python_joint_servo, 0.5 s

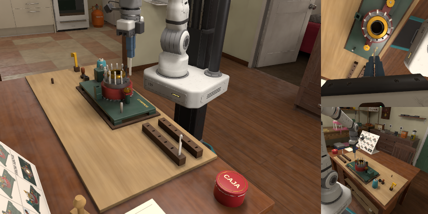R joints -12 -3 122 1 61 82, 412 76 225, 0 1 -100, -95 -32 0, 3. Torso joints 384. Camera 1035 734 527, -67 -55 -49, -65 75 5
arm.servo_j([-0.205, -0.049, 2.129, 0.013, 1.059, 1.439])
arm.gripper.move(0.003)
torso.move(0.384)

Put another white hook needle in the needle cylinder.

arm.servo_j([-0.138, -0.037, 2.195, 0.004, 0.985, 1.446])
arm.gripper.move(0.000)
